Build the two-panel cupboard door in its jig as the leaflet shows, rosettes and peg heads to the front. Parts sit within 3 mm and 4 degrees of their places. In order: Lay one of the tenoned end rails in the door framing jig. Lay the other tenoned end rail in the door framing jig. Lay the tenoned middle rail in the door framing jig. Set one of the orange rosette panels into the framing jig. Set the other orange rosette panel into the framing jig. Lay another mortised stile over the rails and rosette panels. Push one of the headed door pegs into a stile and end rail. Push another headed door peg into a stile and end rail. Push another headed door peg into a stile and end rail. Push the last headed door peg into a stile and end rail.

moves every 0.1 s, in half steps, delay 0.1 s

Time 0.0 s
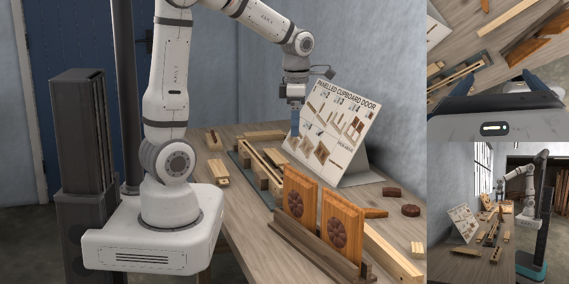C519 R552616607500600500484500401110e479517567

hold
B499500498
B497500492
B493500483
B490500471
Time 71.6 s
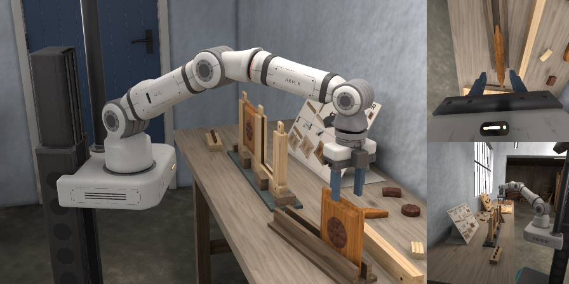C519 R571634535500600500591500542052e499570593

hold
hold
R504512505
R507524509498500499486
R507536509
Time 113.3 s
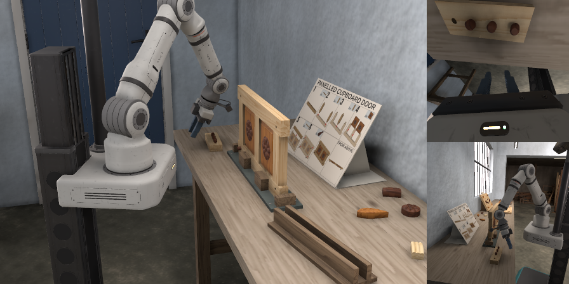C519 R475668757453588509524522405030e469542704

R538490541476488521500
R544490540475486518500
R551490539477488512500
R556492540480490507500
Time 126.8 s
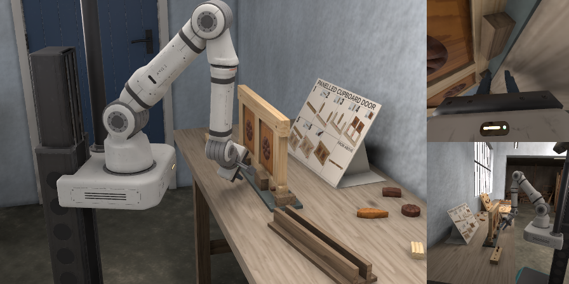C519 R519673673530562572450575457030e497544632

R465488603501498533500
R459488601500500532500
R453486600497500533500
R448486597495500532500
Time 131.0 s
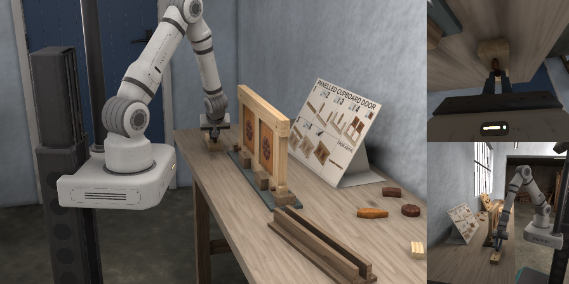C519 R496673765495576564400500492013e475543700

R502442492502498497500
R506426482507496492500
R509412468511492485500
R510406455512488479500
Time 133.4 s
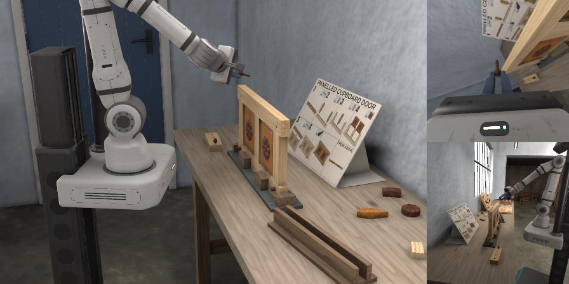C519 R519595693550541576477591466013e414518649

R520488407479506469500
R516496402476506470500
R512508396474504473500
R510520392474502478500
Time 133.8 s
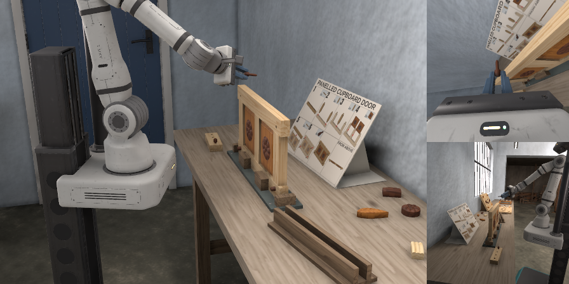C519 R522593674562540568496587452013e411519653

R507532393473502482500
R504542395474500485500
R506548399478496487500
R510554399483494490500
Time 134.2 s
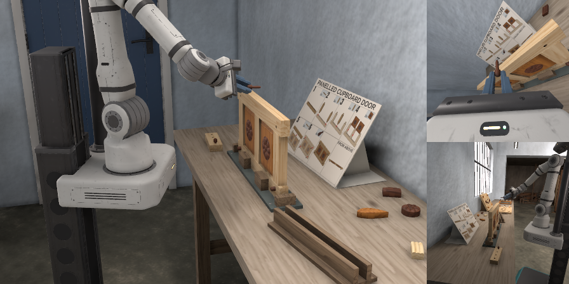C519 R523600652567543560507577437013e420518655

R515560404488492493500
R515564411490492497500
R519566432494492499500
R519562456498494499500
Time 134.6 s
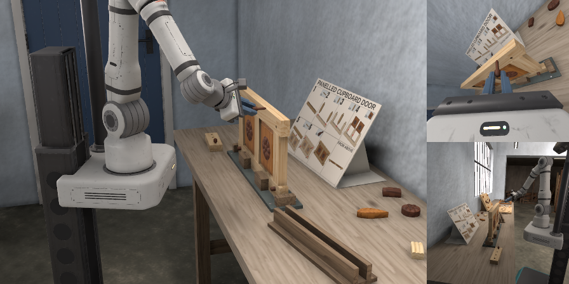C519 R526612633566545560514571431013e438517642

R519548483500496500500
R516528500
R510512506
hold
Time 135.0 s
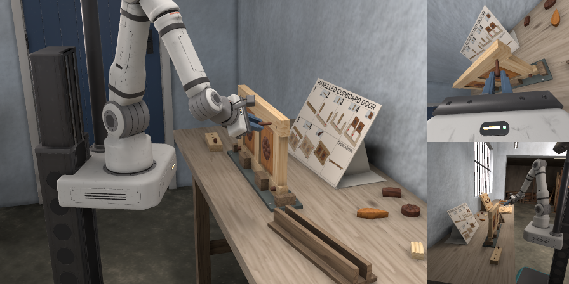C519 R530620630564545562516571431013e450520631

hold
hold
hold
R501508510
R501518519500498500500
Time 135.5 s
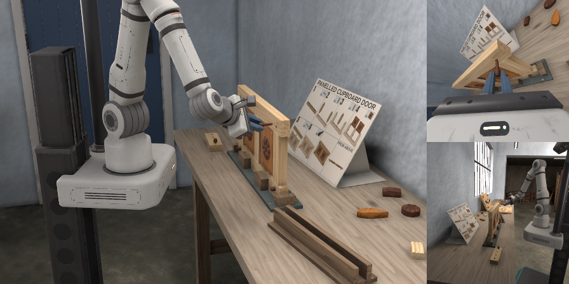C519 R530621630565545562516571431013e450520631

R499522525
R500520523
R503512515
R507506509
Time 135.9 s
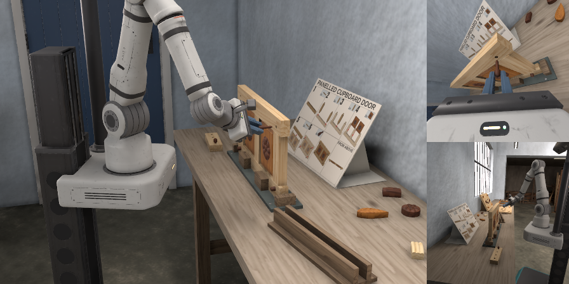C519 R530624633564545562517571432013e453521630

R511500502
R514498504
R517498503501500503500
R519500504
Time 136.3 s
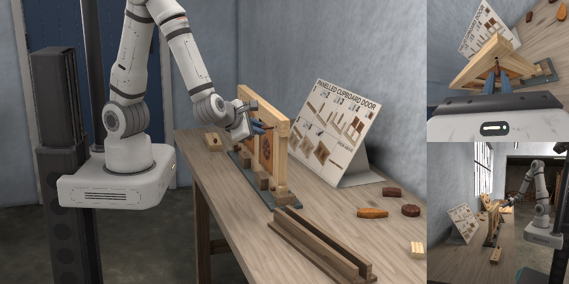C519 R532625635564545562517571431013e454521630

R520498505498500503500
R522498506498500503500
R520498505500500504500
R517500503500500504500
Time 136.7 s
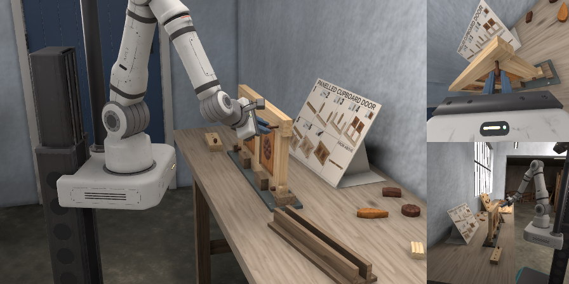C519 R536625636563547562515571431013e456522631

R511500502
hold
hold
R512502503
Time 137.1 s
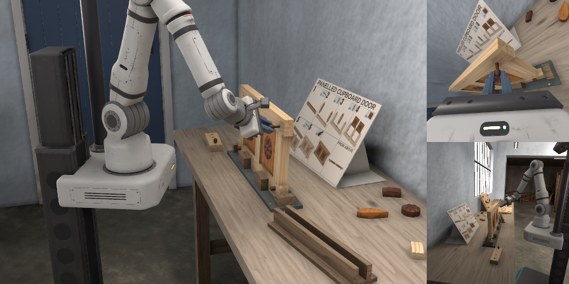C519 R538624636562548562514571431013e456522631

R520502505
R528502507
R531500507
R530500508
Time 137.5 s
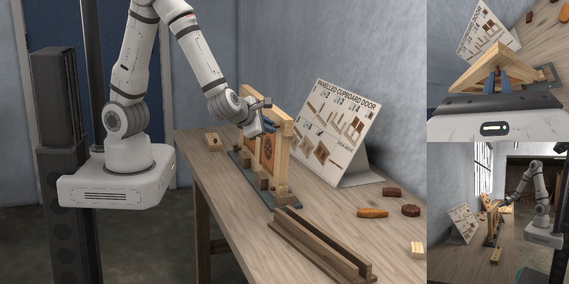C519 R541624637562548562514571431013e458522631

R526500506
hold
hold
hold
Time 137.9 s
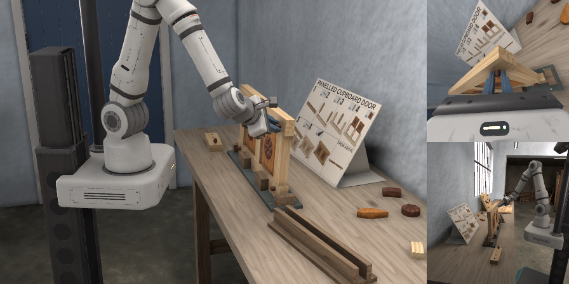C519 R543624638561549562513571431013e460523631

R506502501500500496500
R496502500501500494500
R488502497502500492500
R481504496502500492517
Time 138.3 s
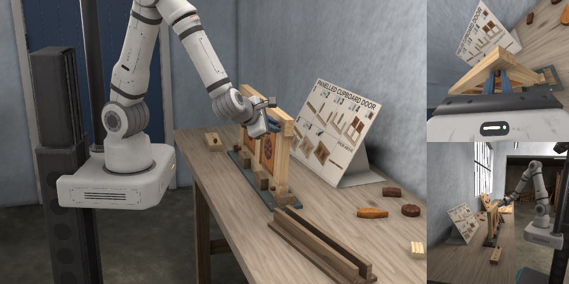C519 R543624638562548562514571431013e459523631

R483502497
hold
hold
hold
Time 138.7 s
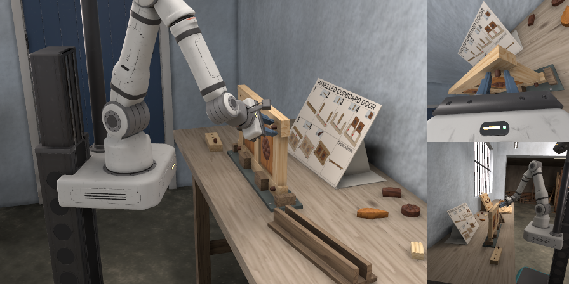C519 R540625637564545563517571432029e459523630

hold
R481496496
R462488494
R450472503502496504500
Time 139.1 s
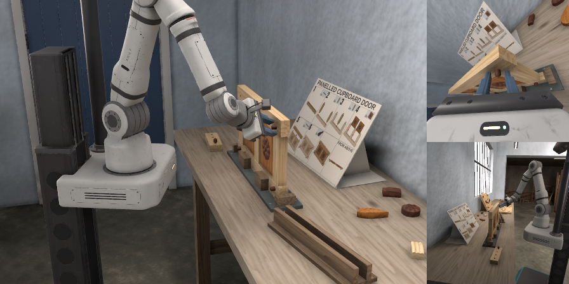C519 R539625637564545563517571432030e458522630

R454456519506490506500
R464440546507482511500
R473430565509478517500
R478430577508474521500
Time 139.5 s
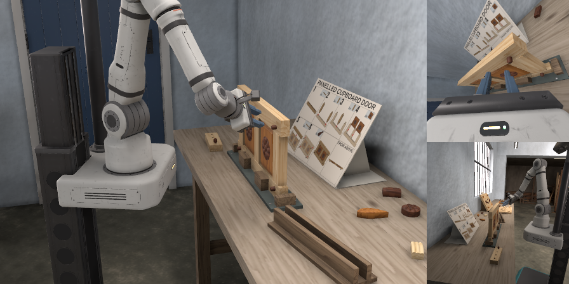C519 R530617641557545568518574435030e448519636

R478438577506474525500
R478450573503474527500
R477458570501474531500
R477464567498476531500
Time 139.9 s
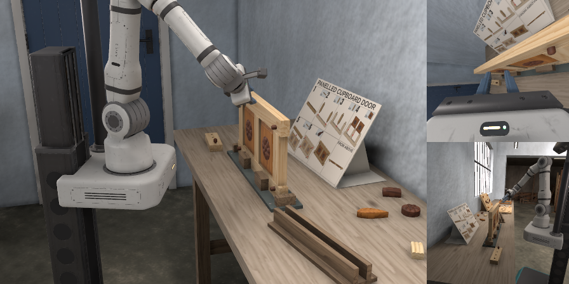C519 R525604656536551578516579441030e439517644

R478468566494476529500
R478472566493476528500
R478476566490476529500
R479480564488478528500
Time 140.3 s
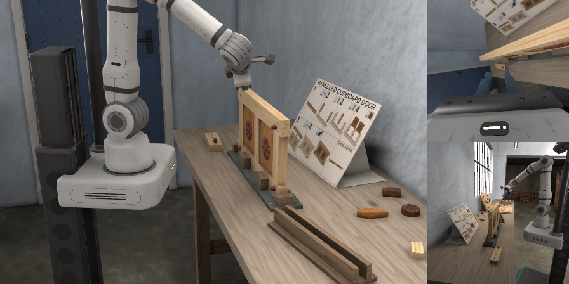C519 R520597670510559580509579440030e437517647

R477484563485478526500
R477486563483478525500
R479490564480478526500
R479494567479480525500
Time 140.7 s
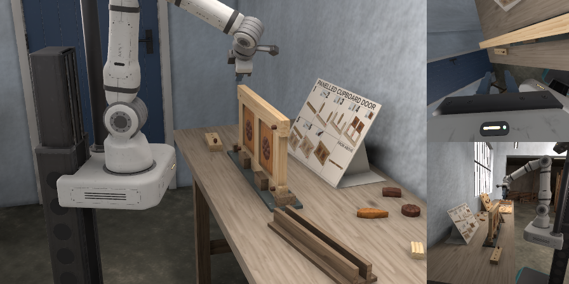C519 R515594683486568572504573432030e439517648

R479496567478480522500
R478500566476480521500
R478504566474480520500
R478510568471482518500
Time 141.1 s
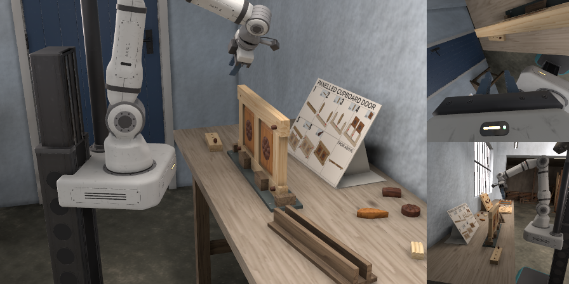C519 R511593697465574557503562421030e445518651

R479514571472482516500
R479520576471482513500
R479526578470482512500
R480534581469482510500
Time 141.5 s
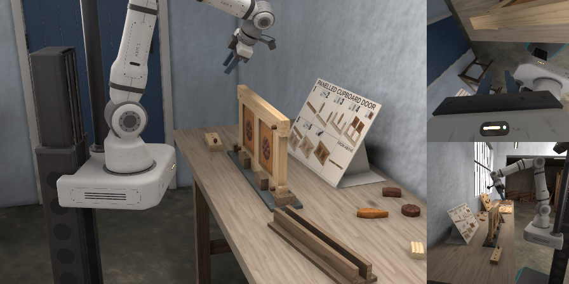C519 R507596711450579535508544411030e454520658

R479540583469482510500
R478548585471482506500
R478554585474482505500
R479560583475484504500
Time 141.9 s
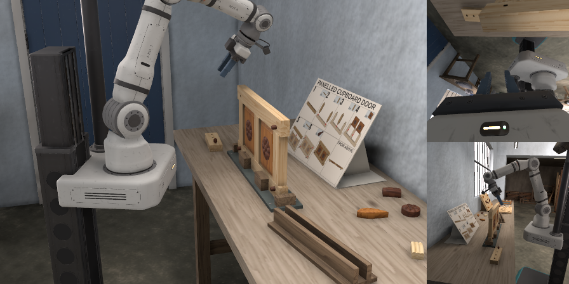C519 R502604728442581509518524405030e465526673

R481568579477486503500
R481576572480488502500
R483584564484490504500
R486592552486492504500
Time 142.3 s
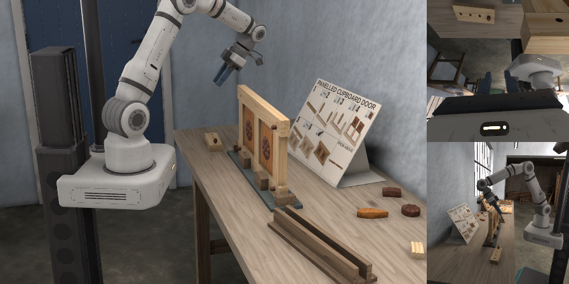C519 R499615743440580491528509404030e473536691

R490600541490494501500
R492604525495496501500
R495608513497496501500
R497610505
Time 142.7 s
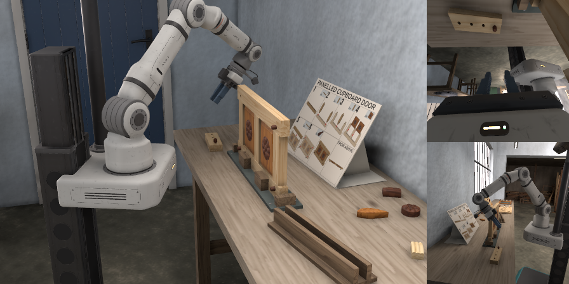C519 R496635753440577480533501406030e479548704

R499606502
R498592499
R499572497
R499540497
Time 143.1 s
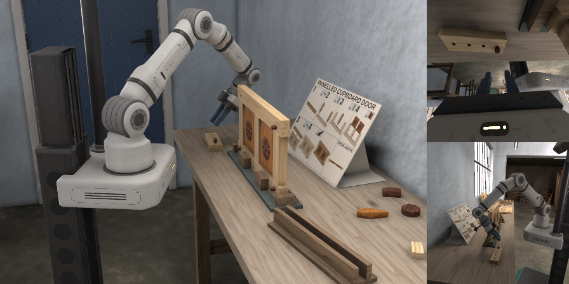C519 R496659754439576478534500406030e484559711

hold
hold
hold
R500500500
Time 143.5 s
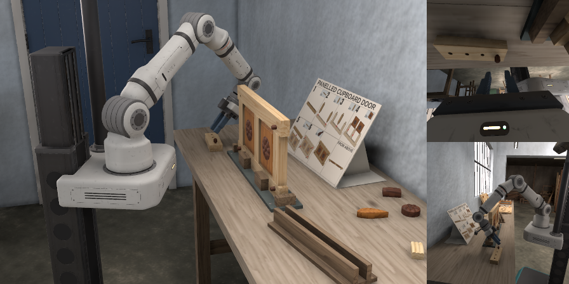C519 R496664754440577478534500406030e485561712

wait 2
R498510499
R499522497
R499532497
R501536498
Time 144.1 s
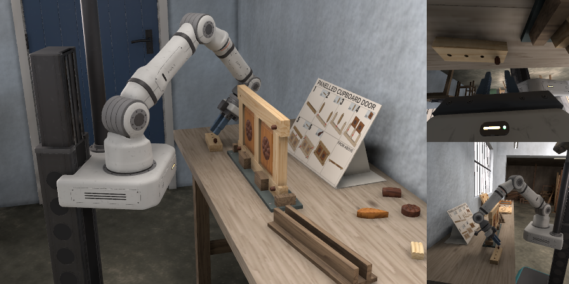C519 R495667754440577478534500406030e485562713

R500532500
R500524500
R500514500498500499500
hold
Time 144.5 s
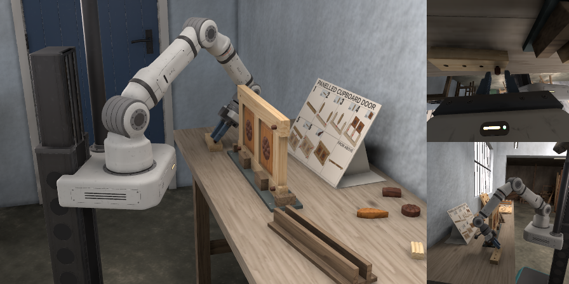C519 R496673754440577478534500406030e487566714

R500500500
R498498499500500500470
hold
R500500500
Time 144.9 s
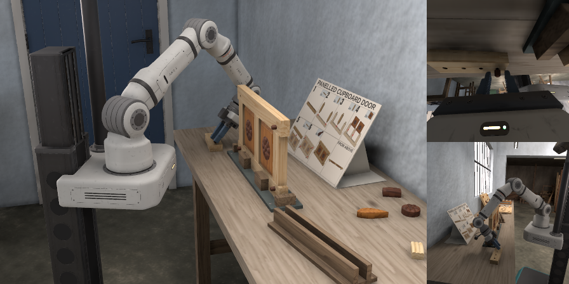C519 R496674754440577478534499406028e487566715

hold
hold
hold
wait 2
R500484500
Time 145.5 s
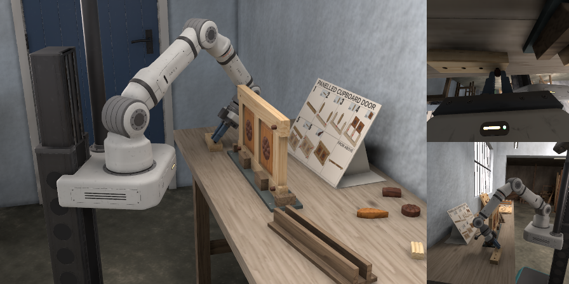C519 R495674754440577478534499406013e487566715

R500468500
R502452497499500495500
R502446492495498488500
R503446488492498479500
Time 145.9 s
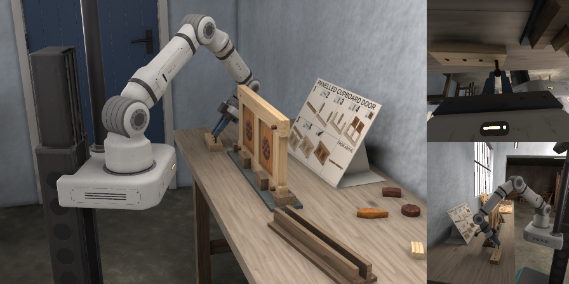C519 R496667753442578477534498406013e485563713

R505452484488496472500
R507456481487496467500
R508460479489496463500
R508460479489498463500
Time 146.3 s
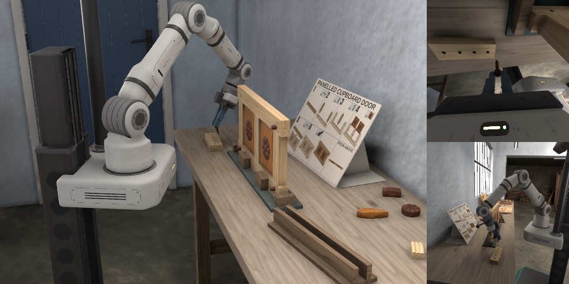C519 R497657750459586470534484408013e477552709

R508462479492498463500
R509462480492496463500
R508460479495496462500
R508460479496496463500
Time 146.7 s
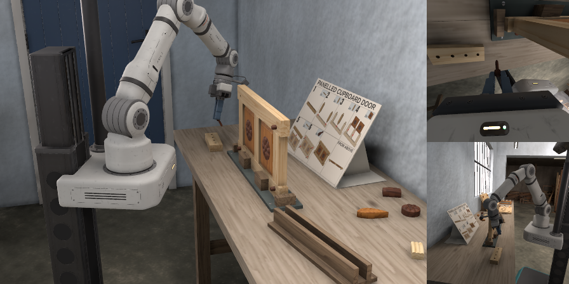C519 R499649745484592464530470410013e468542704

R507462481499496462500
R508462482502496462500
R508462482502496462500
R508460479503494463500
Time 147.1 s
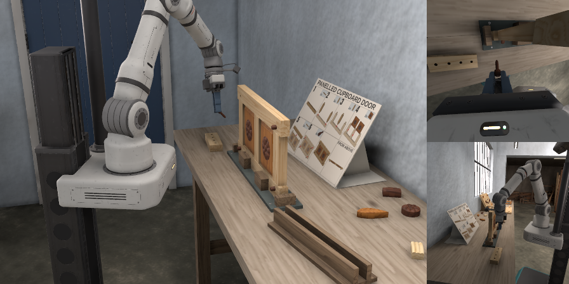C519 R500642742507593464524463410013e459534698

R508462479507494465500
R508462479510494464500
R508462479511494465500
R507462481514492464500
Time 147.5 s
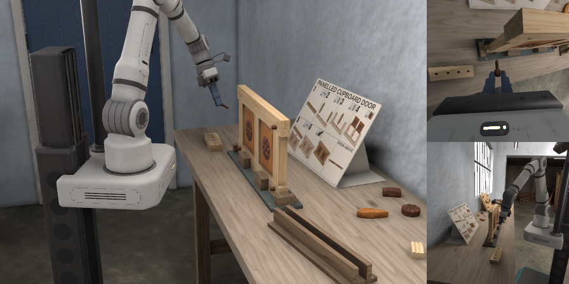C519 R502633737536588470516462409013e450527689

R508462479518492466500
R506462478518490469500
R505464480522490471500
R505466480523490472500
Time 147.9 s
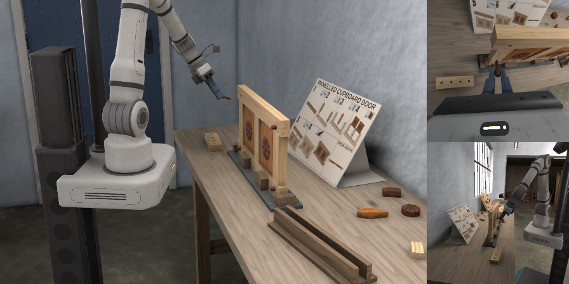C519 R503626733557580484515470406013e443522677

R503466479527490474500
R503468476529488478500
R503472476530488481500
R506482478527490486500
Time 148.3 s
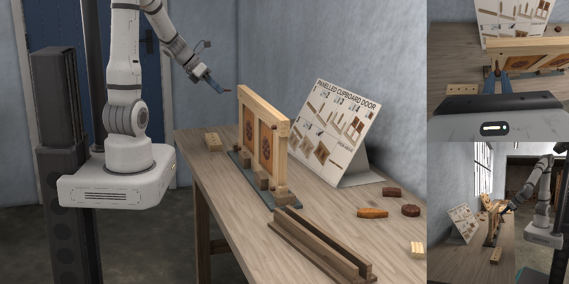C519 R504619728571570504518487403013e436518663

R511494485522492490500
R517504491515494495500
R518510497
R512508500
